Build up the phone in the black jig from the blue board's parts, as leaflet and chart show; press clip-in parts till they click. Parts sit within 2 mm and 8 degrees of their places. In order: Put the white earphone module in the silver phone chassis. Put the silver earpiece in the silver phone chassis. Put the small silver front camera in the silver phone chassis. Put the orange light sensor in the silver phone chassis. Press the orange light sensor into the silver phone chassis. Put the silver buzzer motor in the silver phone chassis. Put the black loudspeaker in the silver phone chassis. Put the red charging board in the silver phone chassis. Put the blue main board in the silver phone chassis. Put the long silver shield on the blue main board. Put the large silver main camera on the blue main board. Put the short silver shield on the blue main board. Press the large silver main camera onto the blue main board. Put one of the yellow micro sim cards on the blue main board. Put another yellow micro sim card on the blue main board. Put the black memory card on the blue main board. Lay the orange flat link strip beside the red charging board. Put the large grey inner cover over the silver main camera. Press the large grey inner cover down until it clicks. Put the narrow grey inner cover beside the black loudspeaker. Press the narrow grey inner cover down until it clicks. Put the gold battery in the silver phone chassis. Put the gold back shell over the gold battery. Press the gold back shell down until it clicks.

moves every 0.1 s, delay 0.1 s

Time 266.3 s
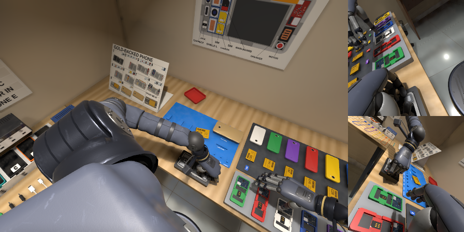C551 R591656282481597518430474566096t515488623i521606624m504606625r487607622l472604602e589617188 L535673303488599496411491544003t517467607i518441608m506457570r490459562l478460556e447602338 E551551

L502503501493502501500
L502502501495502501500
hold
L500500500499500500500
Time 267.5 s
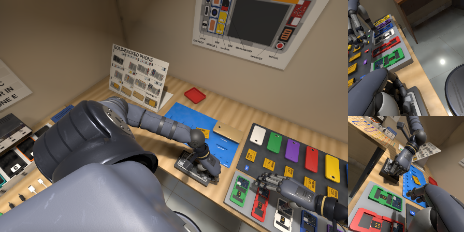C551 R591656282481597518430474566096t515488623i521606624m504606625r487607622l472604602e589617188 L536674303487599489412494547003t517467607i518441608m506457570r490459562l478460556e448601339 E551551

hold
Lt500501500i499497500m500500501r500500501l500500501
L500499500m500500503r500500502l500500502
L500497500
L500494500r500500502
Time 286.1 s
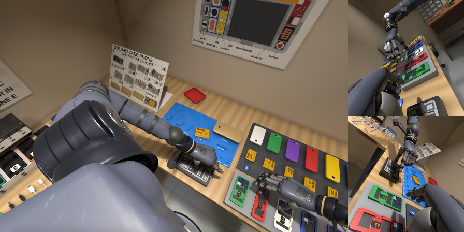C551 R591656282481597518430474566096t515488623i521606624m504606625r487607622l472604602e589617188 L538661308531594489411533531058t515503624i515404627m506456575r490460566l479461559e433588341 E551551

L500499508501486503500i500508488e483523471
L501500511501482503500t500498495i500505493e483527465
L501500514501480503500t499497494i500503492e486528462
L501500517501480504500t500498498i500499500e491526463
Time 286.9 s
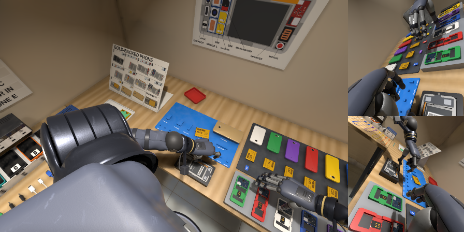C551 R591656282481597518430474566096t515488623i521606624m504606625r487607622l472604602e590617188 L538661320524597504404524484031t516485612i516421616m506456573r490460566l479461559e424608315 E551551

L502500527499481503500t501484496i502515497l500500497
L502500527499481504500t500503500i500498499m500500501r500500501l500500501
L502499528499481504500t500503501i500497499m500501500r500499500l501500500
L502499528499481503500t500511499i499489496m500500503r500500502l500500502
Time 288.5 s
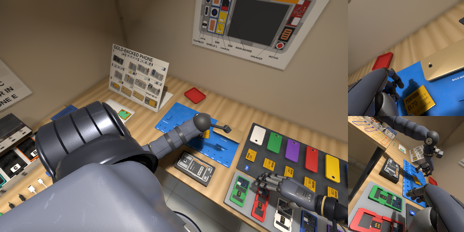C551 R591656282481597518430474566096t515488623i521606624m504606625r487607622l472604602e589617188 L538664361501600503473503404035t515488611i515419612m506456574r490460566l479461560e461630298 E551551

L499509502
L500503501
hold
hold
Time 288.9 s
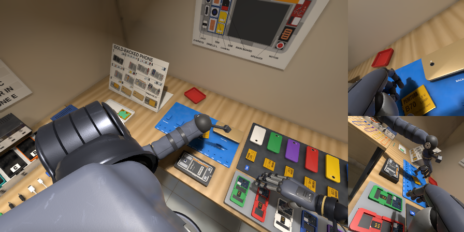C551 R591656282481597518430474566096t515488623i521606624m504606625r487607622l472604602e590617188 L538668363500600503475503403035t515488611i515419612m506456574r490460566l479461560e462630298 E551551

hold
hold
L501509499
L503518499
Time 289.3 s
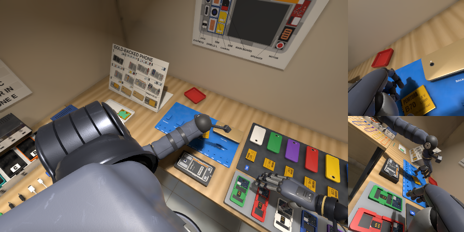C551 R591656282481597518430474566096t515488623i521606624m504606625r487607622l472604602e590617188 L538668363500600503475503403035t515488611i515419612m506456574r490460566l479461560e462630298 E551551

L503520499
L501516500
L500510499
L500505499
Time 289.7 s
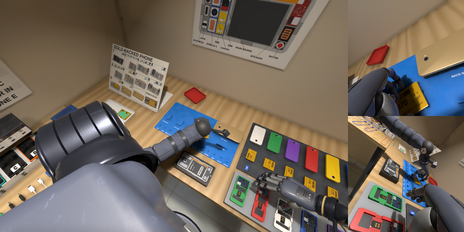C551 R591656282481597518430474566096t515488623i521606624m504606625r487607622l472604602e589617188 L539676363500600503475503403035t515488611i515419612m506456574r490460566l479461560e462631297 E551551

hold
hold
L500500500
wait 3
Lt501495496i501504495
Li501505496
Lt500499500i501505497
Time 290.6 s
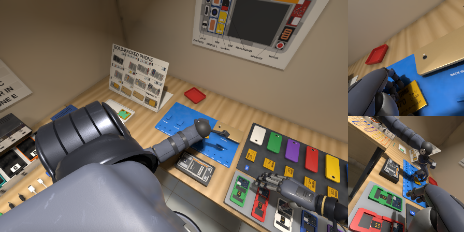C551 R591656282481597518430474566096t515488623i521606624m504606625r487607622l472604602e589617188 L539677363500600503475503403034t515487610i515420611m506456574r490460566l479461560e462631297 E551551

L500501500t500498500i500503500
L500500500t500495500i500506500m500500498r500500498l500500498
L500499500t500496499i500504500m500500497r500500497
L500497500t500496499m500500497l500500497
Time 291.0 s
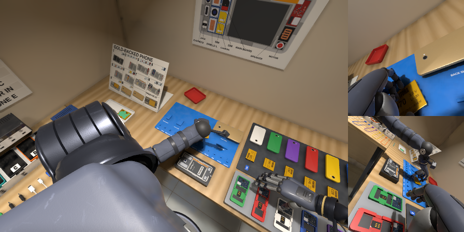C551 R591656282481597518430474566096t515488623i521606624m504606625r487607622l472604602e589617188 L539676363500600503475503403031t516485608i516421609m506456574r490460566l479461559e463631297 E551551

L500493500t500495499i501505499m500500497r500500497
L500490500
L500493500t500493499i501507498m500500497r500499498l500499498
L500496500
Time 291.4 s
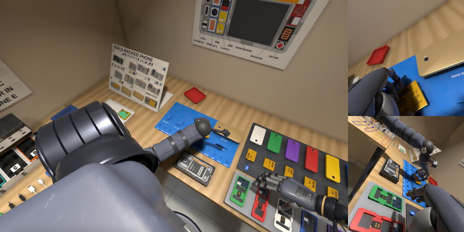C551 R591656282481597518430474566096t515488623i521606624m504606625r487607622l472604602e589617188 L539674363500600503475503403031t516485608i516421610m506456570r490460562l479461557e462631297 E551551

Lt500492499i501508498m500500498r500499498l500499498
hold
Lt500490498i501510497m500500498r499499497l500500498
L500493499
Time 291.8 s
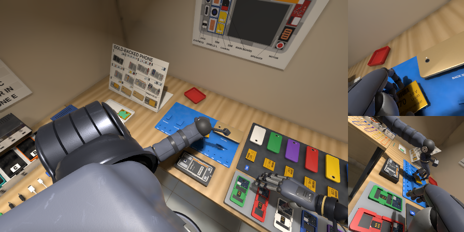C551 R591656282481597518430474566096t515488623i521606624m504606625r487607622l472604602e589617188 L539673363500600503475503403031t516485609i516421609m506456567r490459560l478459554e462631297 E551551

L499486496500501500500t500489498i501511497m500499498l500499498
L497482487500503499500
L494483475499505499500t501488497i502512496m500499498r500499498
L490489463499507499500
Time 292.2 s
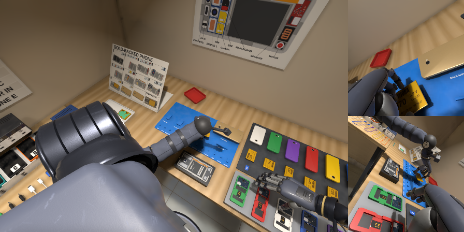C551 R591656282481597518430474566096t515488623i521606624m504606625r487607622l472604602e589617188 L538667359501600503472503404031t515485609i516421609m506455565r490458558l478459552e461631296 E551551

L488494454500507499500e471498479
L488498449500507499500
L488500449499508498500
L488501450499508498500
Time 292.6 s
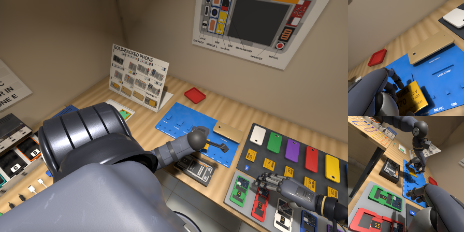C551 R591656282481597518430474566096t515488623i521606624m504606625r487607622l472604602e590617188 L534665339503600502462503407032t516485609i516421609m506455564r490457557l478458552e450630287 E551551

L489501452499508499500
L490503456499508499500
L491505463499507499500
L493510473499506499500
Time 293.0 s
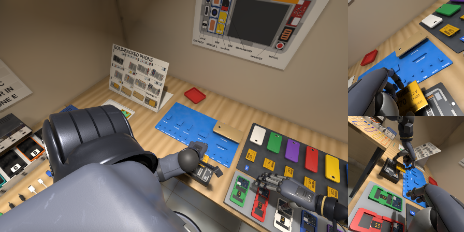C551 R591656282481597518430474566096t515488623i521606624m504606625r487607622l472604602e589617188 L529666319506600501452504412032t516485609i516421609m506455564r490457557l478458552e438627276 E551551

L496513481499505499500
L498514490e492496499
L499511497e497499501
L500506500
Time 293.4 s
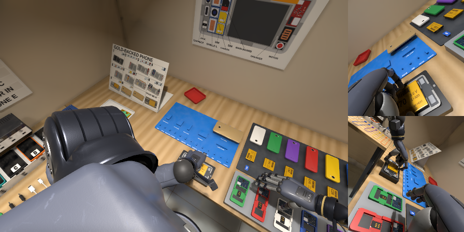C551 R591656282481597518430474566096t515488623i521606624m504606625r487607622l472604602e589617188 L528671312507600500447503415032t516485609i516421609m506455564r490457557l478458552e433625272 E551551

L500502500
hold
hold
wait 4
L499499500500501500500t499488497m500500499l500500499
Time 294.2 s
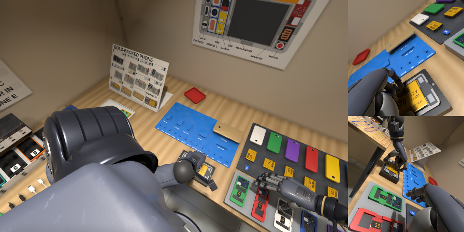C551 R591656282481597518430474566096t515488623i521606624m504606625r487607622l472604602e589617188 L528672312507600500447503415032t516485609i516421609m506455564r490457557l478458552e432625272 E551551

L499499500499501501500
hold
hold
hold
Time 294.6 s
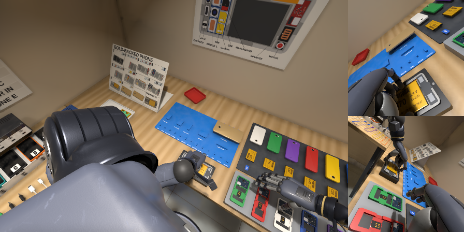C551 R591656282481597518430474566096t515488623i521606624m504606625r487607622l472604602e589617188 L528672312506600499446502416032t515485609i516421609m506455563r490457556l478458551e432625273 E551551

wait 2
L500500500499499499500
L500500499498498498500
hold
L500499500
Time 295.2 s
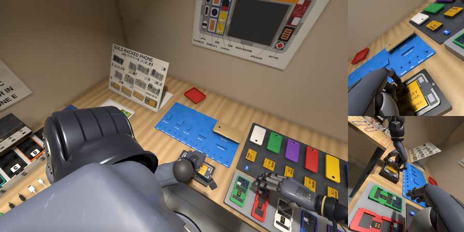C551 R591656282481597518430474566096t515488623i521606624m504606625r487607622l472604602e589617188 L528672312507600497448501415032t515485609i516421609m506455563r490457556l478458551e432624273 E551551

hold
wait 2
L500501500
L500502500
hold
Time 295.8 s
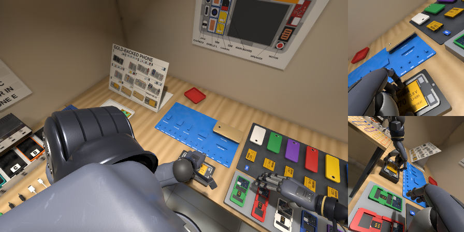C551 R591656282481597518430474566096t515488623i521606624m504606625r487607622l472604602e589617188 L528672312508600497448501415032t515485609i516421609m506455563r490457556l478458551e432624273 E551551

hold
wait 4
Lt500492498i501508498
Lt500499500i500501500
Lt500501502i500499502
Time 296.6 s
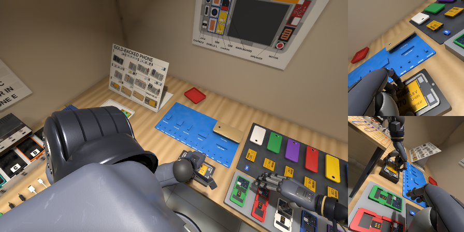C551 R591656282481597518430474566096t515488623i521606624m504606625r487607622l472604602e589617188 L528672312508600497448501415032t515485609i516421609m506455563r490457556l478458551e432624273 E551551

Lt500502502i500498503
Lt500502503
Lm500501505r500501504l500501501
Lt500501501m500502507l501503503
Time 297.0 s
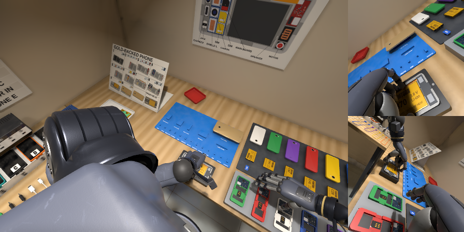C551 R591656282481597518430474566096t515488623i521606624m504606625r487607622l472604602e589617188 L528672312508600497448501415035t515487611i516419612m506455563r490457556l478458551e432624273 E551551

L500498500i499499500m500501506
L500496500r500500502l501501502
L500493500m500500502r500502503l501500502
L500492500m500500503r500502503l500499504
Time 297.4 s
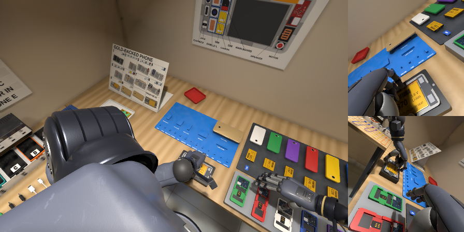C551 R591656282481597518430474566096t515488623i521606624m504606625r487607622l472604602e589617188 L528671312508600497448501415035t515488612i515419612m506456570r490458561l479461554e432624273 E551551

L500494500m500500503r500501503
L500498500m500500503r500500502l500500503
Lr500500502
Lr500500502
L500502500501500501500l501500501
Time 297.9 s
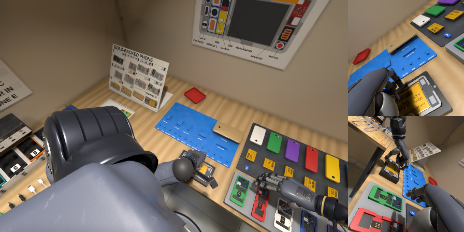C551 R591656282481597518430474566096t515488623i521606624m504606625r487607622l472604602e589617188 L528669312508600497448501415035t515488612i515419612m506457574r490460565l478461558e432625273 E551551

L499506501504500505500
L498508501505500507500l500500501
L499505500
L500502500
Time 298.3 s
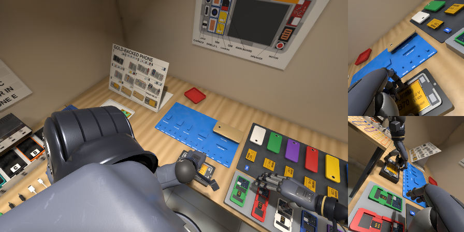C551 R591656282481597518430474566096t515488623i521606624m504606625r487607622l472604602e589617188 L527671313502600501448502415035t515488612i515419612m506457574r490460566l479461559e434625272 E551551

hold
L500500500t501494495i501507496
Lt500496499i500501500
Lt500497500i500504500m500500499r500500499l501500499
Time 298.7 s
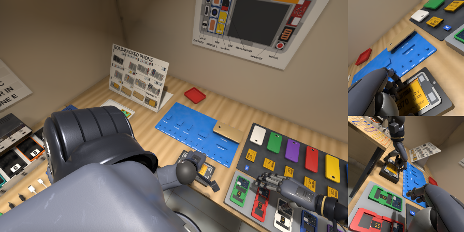C551 R591656282481597518430474566096t515488623i521606624m504606625r487607622l472604602e590617188 L527672313501600502448502415032t515486611i515420611m506457574r490460566l478461560e435626272 E551551

Lt501499498i501502498m500500501r501500500l501500500
Lr501500500
Lm500500501r500500501
Lt500498499i500504499r499500500
